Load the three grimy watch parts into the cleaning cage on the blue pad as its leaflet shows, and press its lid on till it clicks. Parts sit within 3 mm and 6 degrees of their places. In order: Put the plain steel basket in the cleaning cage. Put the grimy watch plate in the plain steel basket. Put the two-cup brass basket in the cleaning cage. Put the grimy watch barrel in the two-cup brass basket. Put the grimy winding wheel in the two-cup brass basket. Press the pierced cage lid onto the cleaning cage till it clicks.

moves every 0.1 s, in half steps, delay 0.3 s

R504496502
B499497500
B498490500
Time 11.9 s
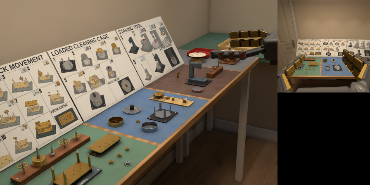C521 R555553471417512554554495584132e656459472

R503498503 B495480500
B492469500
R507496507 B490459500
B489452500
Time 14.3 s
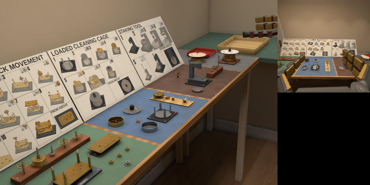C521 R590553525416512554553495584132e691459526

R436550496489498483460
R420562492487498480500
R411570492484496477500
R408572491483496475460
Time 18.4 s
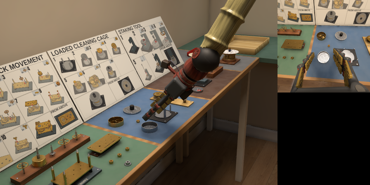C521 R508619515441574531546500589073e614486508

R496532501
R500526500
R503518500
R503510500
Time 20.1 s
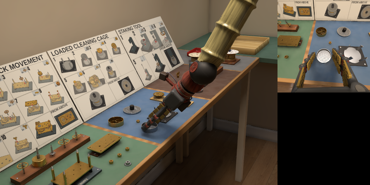C521 R507629515441574531546500589062e610494508

hold
R503496500500500500490
hold
hold
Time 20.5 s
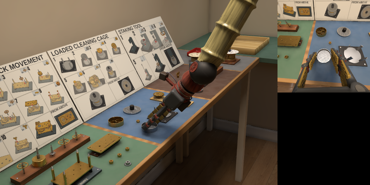C521 R507629515441574531546500589056e610494508

hold
hold
hold
R505476506
R509452513
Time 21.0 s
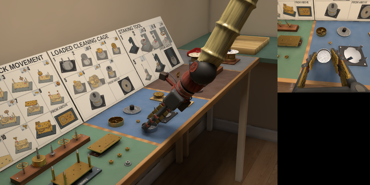C521 R507629515441575531546500589056e610494508

R514422525
R524416538499502499500
R532428562500508500500
R543456583500516500500
R548482591500520500500
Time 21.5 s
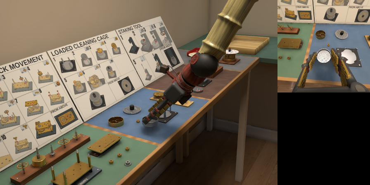C521 R508622517441574531546500589056e613488509

R544496584500518500500
R534506561500512500500
R522514536
R513512518500504500500
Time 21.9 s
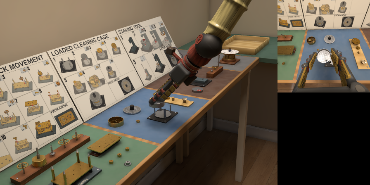C521 R515612532443575535553501585056e620479516

R508508509
hold
hold
hold
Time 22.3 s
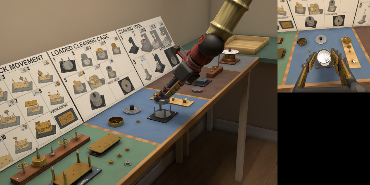C521 R520614540446575538558501582056e621480519

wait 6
R503500503
R501504501500498500500
R503508500
R503508500
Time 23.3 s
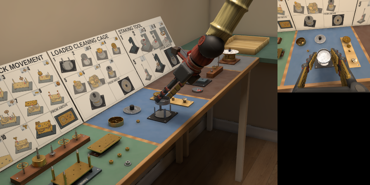C521 R520615541446575538558501581056e621480519

R504508502
R503508503
R503510503
R503508500
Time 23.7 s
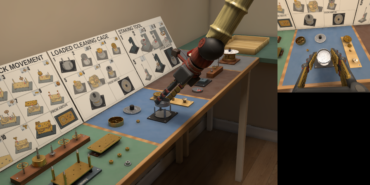C521 R520617541446575538557500582056e621481520

R503508500
R503508500
R504510502
R504510502
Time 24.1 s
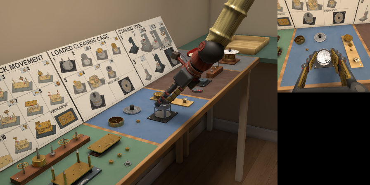C521 R520620541446575538557500582056e620483520

R503508500
R503508500
R503508500
R504510502
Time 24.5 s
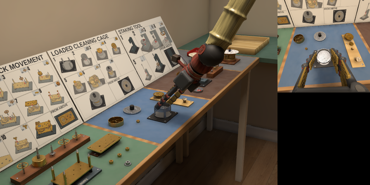C521 R520622541446575538557501582056e619485519

R504510502
R504510502
R503508500
R503504500500500500510
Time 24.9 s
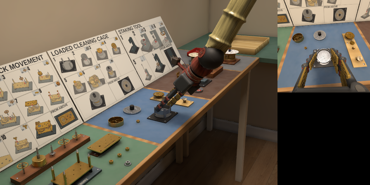C521 R520625541446575538558500582056e618487519

hold
R504498502
hold
hold
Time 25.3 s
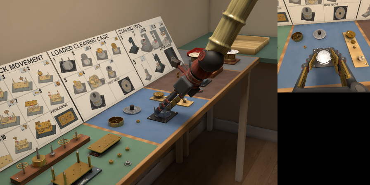C521 R520627541446575538557500582056e617488519

hold
hold
hold
R501490501
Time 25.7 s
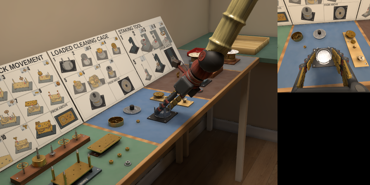C521 R520627541446575538557500582066e617488519

R501480501
R503462500
R504448504
R501444518497500497500
R500454535493502490494
R497474554487502482500
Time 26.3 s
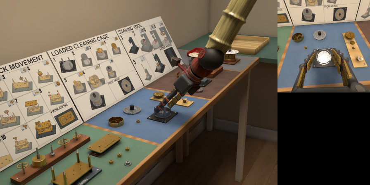C521 R520624541446575538557500582066e618486519

R496490564483502475500
R497498565483502475500
R496498558483502478500
R500498554484502479500
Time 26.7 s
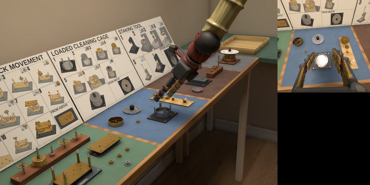C521 R520615546450580535558500581066e619478524

R499494555484502479500
R499496561484502477500
R497498565480502475500
R497498571477502472500
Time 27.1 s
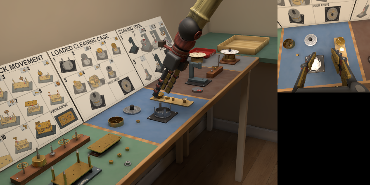C521 R518616559465590525559501580060e611473534

R495498575476502471500
R497502573476502471500
R498512566480502475500
R499518552488500484500
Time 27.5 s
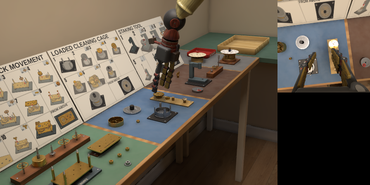C521 R518616570479597515561500579060e607478544

R501522534
R502514517
R502506509
hold
